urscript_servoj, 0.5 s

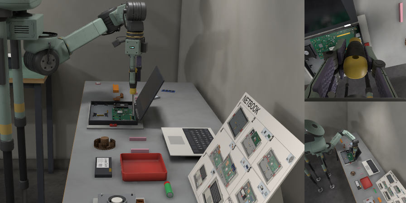R joints -37 113 70 112 -119 -99 -65, 590 -174 193, 0 0 -100, -28 -96 0, 31. Torso joints 598. Base. Camera 486 -1881 592, 10 96 -28, 99 -9 4
servoj([-0.6493, 1.9694, 1.2173, 1.9583, -2.0776, -1.7194, -1.1401])
rq_move(190)
set_torso([0.598])
set_base([0.000, 0.000, 0.0000])

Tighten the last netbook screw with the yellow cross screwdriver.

servoj([-0.6565, 1.9987, 1.2462, 1.9632, -2.0912, -1.6802, -1.8041])
rq_move(210)
set_base([0.000, 0.000, -0.0001])
